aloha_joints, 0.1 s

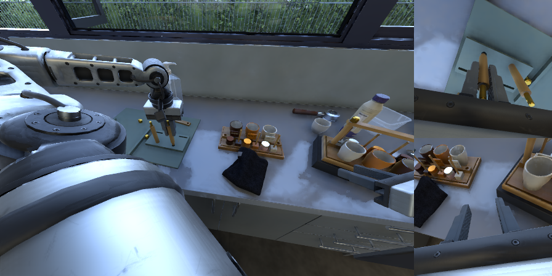R joints 101 46 -118 108 -86 14 -4, 502 -53 124, 40 71 -58, 87 -49 0, 41. L joints 65 110 -74 130 -89 78 -115, 248 429 93, 1 1 -100, -70 71 0, 15. Torso joints 413. Base. Head 48 45. Camera 95 60 438, 48 52 -71, 74 -67 0
[1.134, 1.924, -1.292, 2.265, -1.551, 1.370, -2.002, 0.14, 1.757, 0.803, -2.055, 1.883, -1.493, 0.242, -0.069, 0.37, 0.413, 0.000, 0.000, 0.000, 0.831, 0.785]

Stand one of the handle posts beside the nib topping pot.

[1.152, 1.820, -1.189, 2.229, -1.515, 1.486, -1.936, 0.06, 1.756, 0.802, -2.055, 1.882, -1.491, 0.243, -0.071, 0.37, 0.413, 0.000, 0.000, 0.000, 0.830, 0.785]
